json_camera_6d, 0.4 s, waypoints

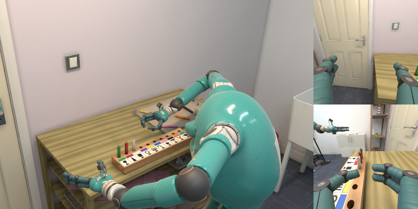R -59 117 1667, -71 48 -51, -69 -35 63, 26, tips 0 -22 129, 12 21 131, -12 21 131. L -276 248 1218, -72 -29 64, 70 -25 68, 126, tips 0 75 145, 12 -74 147, -12 -74 147. Base. Camera 977, 3 -89 -45
{"right": {"position": [-0.059, 0.117, 1.667], "rotation": [-0.124, -0.802, -0.584, -0.689, -0.354, 0.632], "gripper": 0.026, "thumb": [0.000, -0.022, 0.129], "index": [0.012, 0.021, 0.131], "middle": [-0.012, 0.021, 0.131]}, "left": {"position": [-0.276, 0.248, 1.218], "rotation": [0.037, -0.927, -0.374, 0.695, -0.245, 0.675], "gripper": 0.126, "thumb": [0.000, 0.075, 0.145], "index": [0.012, -0.074, 0.147], "middle": [-0.012, -0.074, 0.147]}, "base": [0.000, 0.000, 0.000]}

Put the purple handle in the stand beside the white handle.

{"right": {"position": [0.003, 0.055, 1.798], "rotation": [-0.286, -0.566, -0.774, -0.725, -0.400, 0.560], "gripper": 0.026, "thumb": [0.000, -0.022, 0.129], "index": [0.012, 0.021, 0.131], "middle": [-0.012, 0.020, 0.131]}, "left": {"position": [-0.276, 0.248, 1.218], "rotation": [0.036, -0.927, -0.374, 0.695, -0.246, 0.676], "gripper": 0.126, "thumb": [0.000, 0.075, 0.145], "index": [0.012, -0.074, 0.147], "middle": [-0.012, -0.074, 0.147]}, "base": [0.000, 0.000, 0.000]}
